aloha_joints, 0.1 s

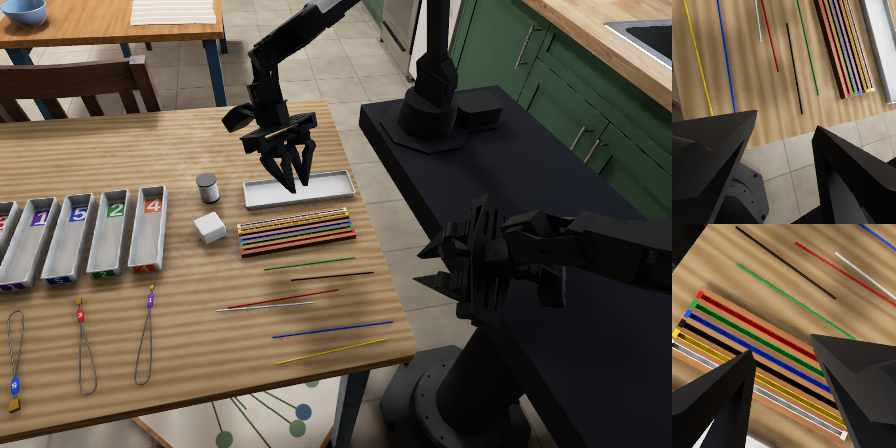R joints 17 17 96 31 68 54, 439 -252 135, -11 46 -88, 77 60 22, 32. L joints 62 15 95 -9 32 -139, 328 -4 175, 37 -52 -77, -53 -80 29, 32. Camera 561 249 608, -25 -62 -74, -95 32 5
[1.088, 0.259, 1.657, -0.162, 0.550, -2.432, 0.48, 0.298, 0.292, 1.676, 0.536, 1.194, 0.946, 0.48]

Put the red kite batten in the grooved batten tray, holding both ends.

[1.098, 0.386, 1.517, -0.225, 0.616, -2.328, 0.35, 0.409, 0.430, 1.469, 0.393, 1.244, 0.998, 0.35]
